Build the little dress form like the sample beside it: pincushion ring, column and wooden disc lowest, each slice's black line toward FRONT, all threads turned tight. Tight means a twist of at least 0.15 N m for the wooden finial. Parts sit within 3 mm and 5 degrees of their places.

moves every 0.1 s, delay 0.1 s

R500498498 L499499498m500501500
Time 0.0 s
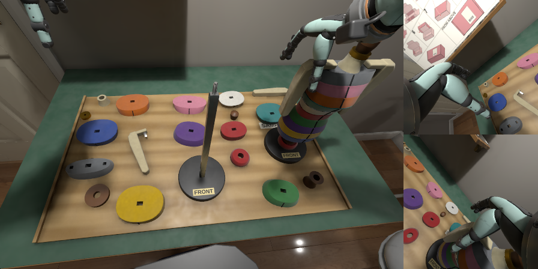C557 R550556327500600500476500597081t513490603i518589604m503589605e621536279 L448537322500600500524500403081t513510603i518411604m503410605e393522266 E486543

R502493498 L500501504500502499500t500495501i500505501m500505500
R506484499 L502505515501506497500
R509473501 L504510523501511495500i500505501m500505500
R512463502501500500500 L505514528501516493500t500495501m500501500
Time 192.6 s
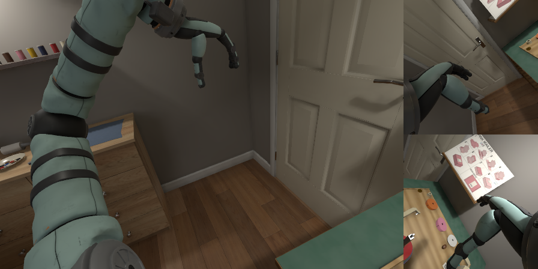C530 R616521201513598512573483566081t513469589i518610589m503611591e571524123 L504522348514599509417517447074t513504604i518417605m504417606e423531332 E553522

B510549514
B509542512
B507534509
B505524507
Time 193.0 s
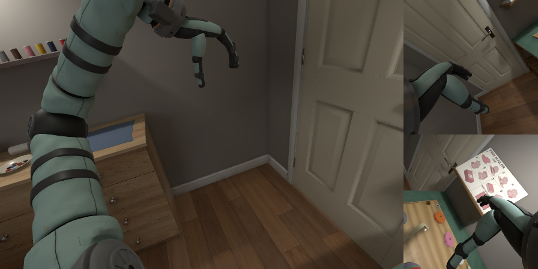C530 R616521200513598511573483566081t513469589i518610589m503611591e571524124 L504522348515599509417517447074t513504604i518417605m504417606e422530333 E553522

B503514504
hold
hold
hold
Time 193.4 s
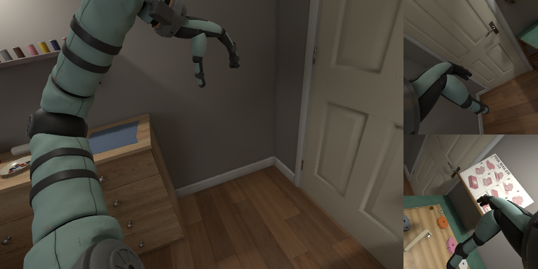C530 R616521200513598511573483566081t513469589i518610589m503611591e571524122 L505522347515599509417517447074t513504604i518417605m504417606e423530331 E553522

hold
hold
hold
hold
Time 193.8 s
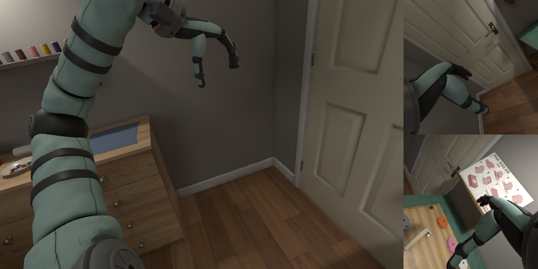C530 R616522201513598512573483566081t513469589i518610589m503611591e571524124 L504522348514599509417517447074t513504604i518417605m504417606e422531332 E553522

hold
hold
E492501
E474503
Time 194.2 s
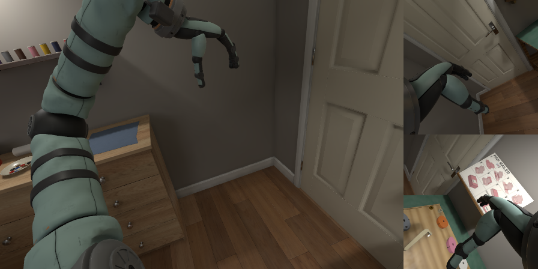C530 R616522201513598512573483566081t513469589i518610589m503611591e571524123 L504522348514599509417517447074t513504604i518417605m504417606e423531332 E553522

E448506
E419509
E392512
E369515
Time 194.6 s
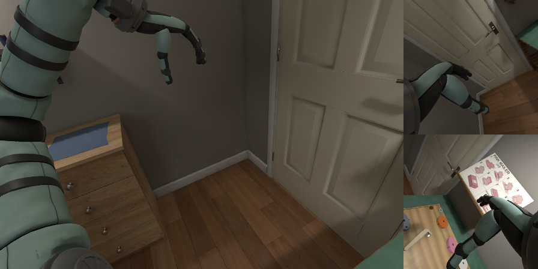C533 R619520223510598514560483578081t513469589i518610589m503611591e589523138 L482521347512599512428517433074t513504604i518417605m504417606e405529316 E542523

E350517
E338518
E332519
E333519
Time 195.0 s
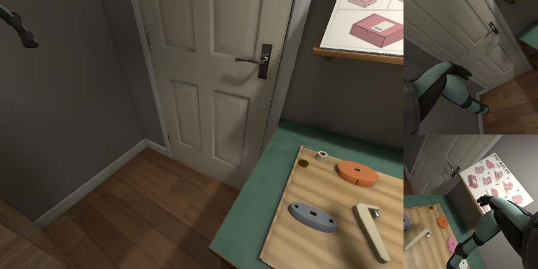C540 R606518283502598517513483598081t513469589i518610589m503611591e622521195 L426518323505599516471517406074t513504604i518417605m504417606e374527258 E512526

E340518
E353517
E372515
E396512
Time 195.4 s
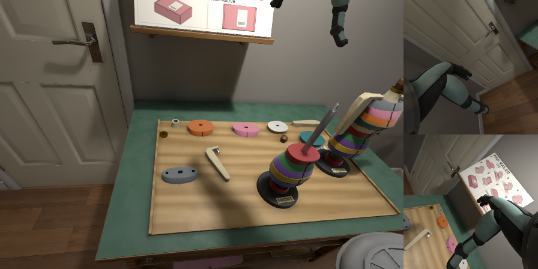C543 R536517344489598514440483578081t513469589i518610589m503611591e609520293 L380517244492599515546517413074t513504604i518417605m504417606e389526161 E466532

E425508
E455505
hold
hold
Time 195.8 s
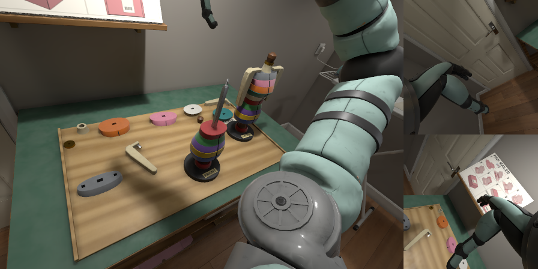C542 R491518349485598509415483550081t513469589i518610589m503611591e578520329 L383518199487599511575517436074t513504604i518417605m504417606e422527126 E444534

hold
hold
hold
hold
R502509508t500502502i500498502m500498502
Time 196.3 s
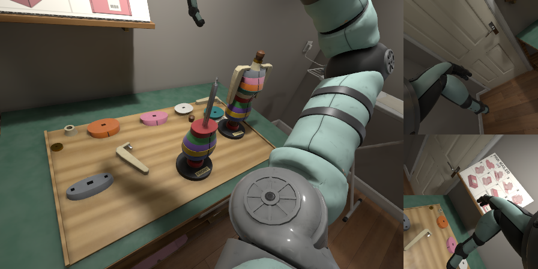C542 R487518349485598508414483548081t513469589i518610589m503611591e575520332 L384518196487599511577517438074t513504604i518417605m504417606e425527123 E443534

R503519518t500507507i500493507m500492507
R504525525501501499500t500512509i500489509m500488509
R504530529501502498500t500510508i500488509m500488509
R505536535502503498500t500507505i500486509m500487508
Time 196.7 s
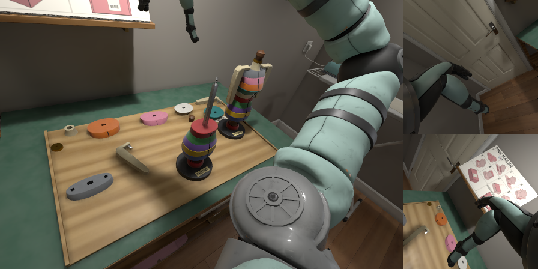C542 R488525356485599509414483548081t513475594i518604595m503604597e579519328 L384518196487599511577517438074t513504604i518417605m504417606e425527124 E443534

R506539539503503497500m500489506
R508539542504504496500t500504502i500492504m500494503
R510538544504505495500t500505502m500497501
R510536545504505494500t500507503
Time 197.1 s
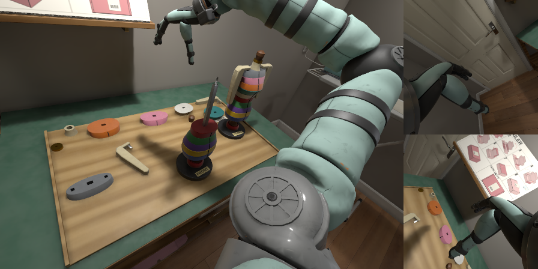C542 R491544376491599513416486552081t513483600i518590604m503590605e580520327 L384518196487599511577517438074t513504604i518417605m504417606e425527123 E443534

R510534546505506494500t500505501i500494502m500496501
R511533547505506494500t500500501i500501500m500499500
R511532548505506493500t500503501i500499500m500499500
R510531549505507493500t500511503i500494502m500496501
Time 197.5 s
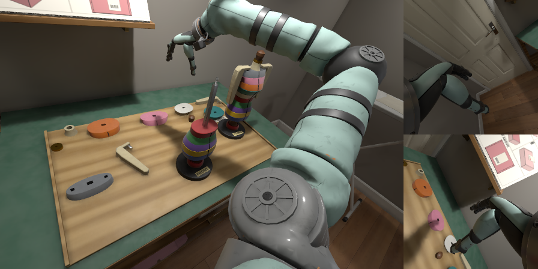C542 R495558394500598518419490557081t513489602i518586605m503588605e575523333 L384518196487599511577517438074t513504604i518417605m504417606e425527123 E443534

R510532549506507492500t500502501i500501500m500501500
R509534547505506493500t500498500i500505499
R508536545505506493500
R507540541505505493500
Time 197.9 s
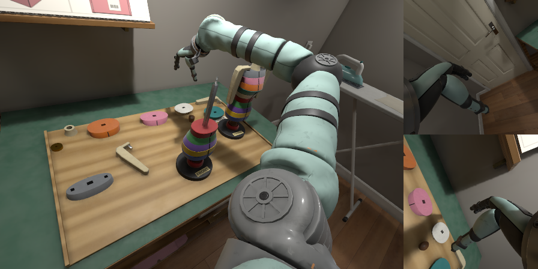C542 R500575418514596524424495565081t513491604i518587605m503588605e567531341 L384518196487599511577517438074t513504604i518417605m504417606e425527123 E443534

R506544537504505494500
R505547530503505495500
R503548522503504495500e475525511
R502543514503503496500e480521507
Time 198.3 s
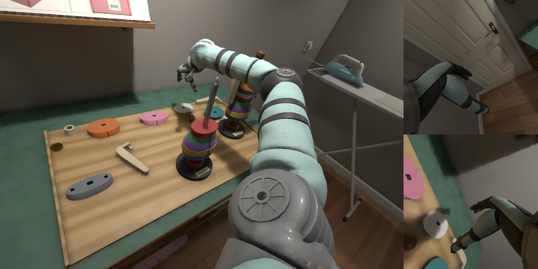C542 R503596433525593527428499570081t513490603i518587605m503589605e556544348 L384518196487599511577517438074t513504604i518417605m504417606e425527123 E443534

R501535507
R500527502501501499500
R500519500
R500509499
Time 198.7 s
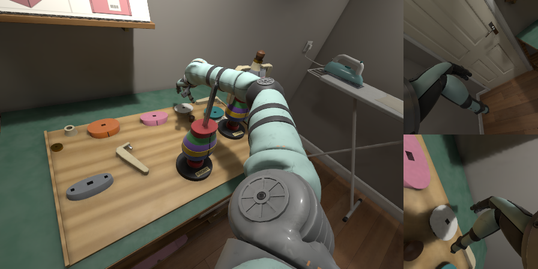C542 R503611436529592528430500571081t513490603i518587605m503589605e550551350 L384518196487599511577517438074t513504604i518417605m504417606e425527123 E443534

R500501499
hold
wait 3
R499498499
hold
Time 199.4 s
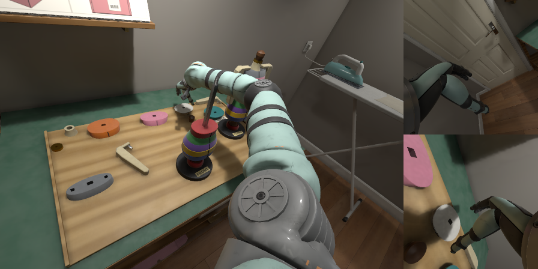C542 R504612437529592528430500571081t513490603i518587605m503589605e549553351 L384518196487599511577517438074t513504604i518417605m504417606e425527123 E443534

hold
R500498499
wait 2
R501507498
R502517498501501500500
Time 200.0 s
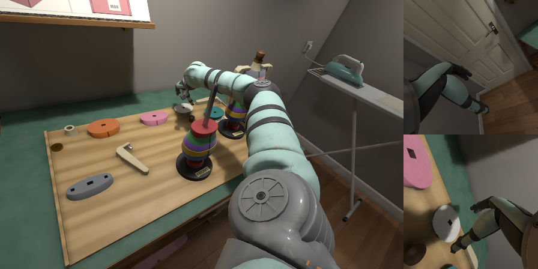C542 R503612437529592528430500571081t513490603i518587605m503589605e549553351 L384518196487599511577517438074t513504604i518417605m504417606e425527123 E443534

R502523499
R501525499500501500500
R500521499
R501514498
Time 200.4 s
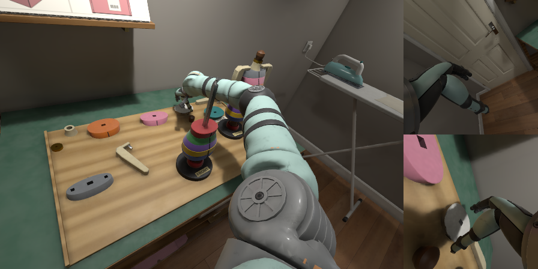C542 R503622436529591528431500572081t513490603i518587605m503589605e547558351 L384518196487599511577517438074t513504604i518417605m504417606e425527123 E443534

R501506498
hold
hold
hold
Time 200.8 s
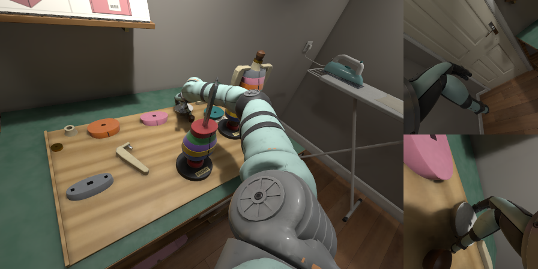C542 R503627436529591528431500572081t513490603i518587605m503589605e546560351 L384518196487599511577517438074t513504604i518417605m504417606e425527123 E443534

R500499500t500504501i500496500m500495500
Ri500496500
Ri500499500m500495500
R501499499i500505499m500495500
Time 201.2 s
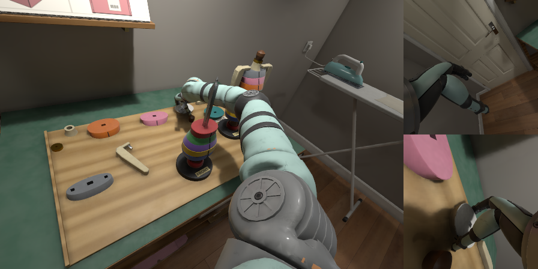C542 R503627437529591528431500572079t513492604i517582606m503585605e546561351 L384518196487599511577517438074t513504604i518417605m504417606e425527123 E443534

Rm500495500
Rm500495500
R500498499m500495500
Rm500495500
Rt500502501m500499500
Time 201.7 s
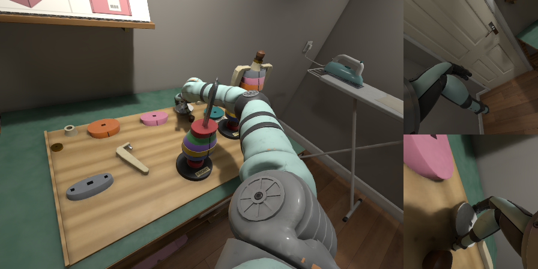C542 R503627437529591528431500572076t513493604i517585605m503579605e546561351 L384518196487599511577517438074t513504604i518417605m504417606e425527123 E443534

Rt500509502i500497501m500499500
Rt500516503i500493502m500497500
Rt501520502i500491502m500494500
Rt501518502m500492500
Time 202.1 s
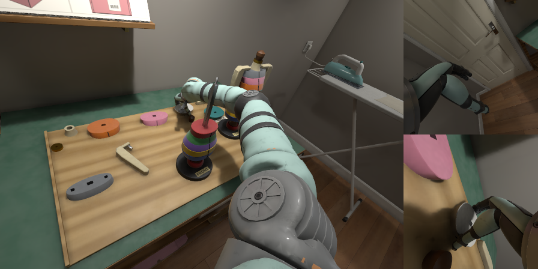C542 R503627437529591528431500572075t512494605i517584606m503579605e546561351 L384518196487599511577517438074t513504604i518417605m504417606e425527123 E443534

hold
R501496499t500514501m500491499
R501486499i500492501
R501474499
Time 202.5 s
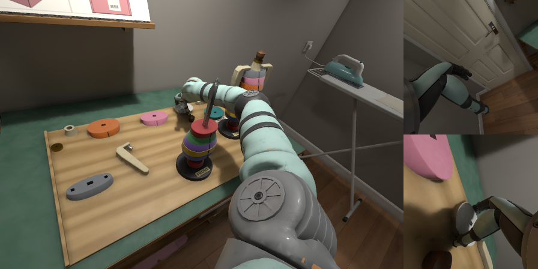C542 R503627437529591528431500572070t513498605i518583606m503579605e546561351 L384518196487599511577517438074t513504604i518417605m504417606e425527123 E443534

R500463497
R500454495i500496501
R499446491
R497441488
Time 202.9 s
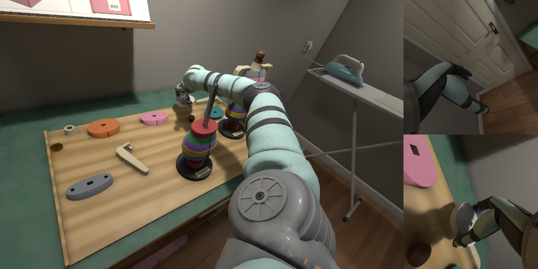C542 R503612436529591528431500572069t513498605i518581606m503579605e550553350 L384518196487599511577517438074t513504604i518417605m504417606e425527123 E443534

R496441484499498500500
R495442481499497500500
R494442478500497500500
R493443476500497500500
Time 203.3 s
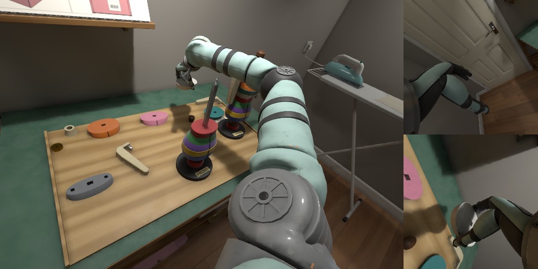C542 R501588430528591529429500571069t513498605i518582606m503579605e556541348 L384518196487599510577517438074t513504604i518417605m504417606e425527123 E443534

R492446473500496500500
R491447470500496500500
R489448467499496500500
R488451465499496500500
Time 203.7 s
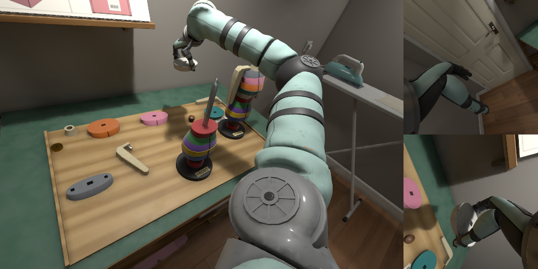C542 R498567420527591531426499567069t513498605i518582606m503579605e561534345 L384518196487599510577517438074t513504604i518417605m504417606e425527123 E443534

R486453463500495500500
R484456461500495500500
R482459458499494500500
R481463456499494500500e487492502
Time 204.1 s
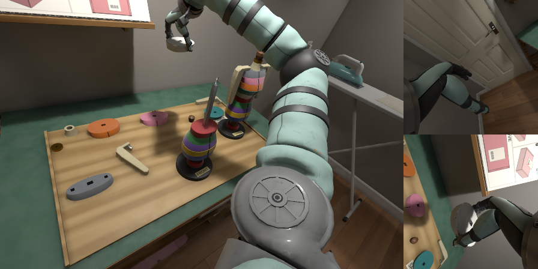C542 R491544403525591533421499561069t513498605i518582606m503579605e560530344 L384518196487599510577517438074t513504604i518417605m504417606e425527123 E443534

R480469454499494500500e484493503
R479474455499495500500t498513501i500494501e482495504
R480482461500495500500
R483488467500496500500
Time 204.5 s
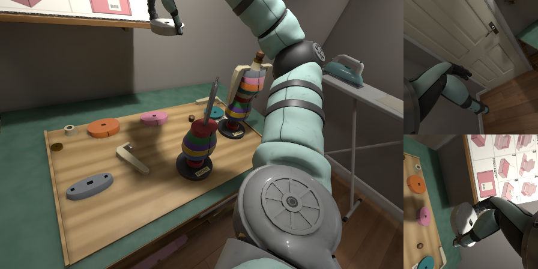C542 R484532386522591534416500555069t513498605i518582606m503579605e555527345 L384518196487599510577517438074t513504604i518417605m504417606e426527123 E443534

R488494475499497500500
R491496482
R496497490
Rt501514501m501491500
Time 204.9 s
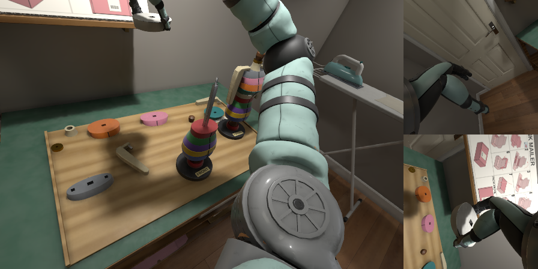C542 R476528373521591535414500550069t512498605i518581606m503579605e550526346 L384518196487599511577517438074t513504604i518417605m504417606e426527123 E443534

R501499499
hold
hold
R501499499500499500500
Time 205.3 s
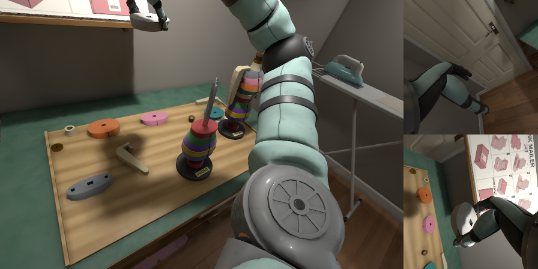C542 R476528372521591535414500550069t512499605i518581606m504579605e549526346 L384518196487599511577517438074t513504604i518417605m504417606e425527123 E443534

B500501496
B499504484
B498507468
B497510454
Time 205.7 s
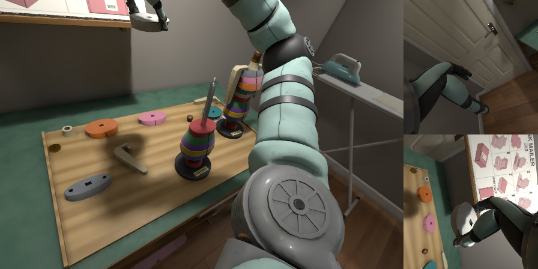C542 R476528372520591535413500549069t512499605i518581606m504579605e550526346 L384518196487599511577517438074t513504604i518417605m504417606e425527123 E443534

B497513442
B496515435
R500498499 B496516433
B496515435
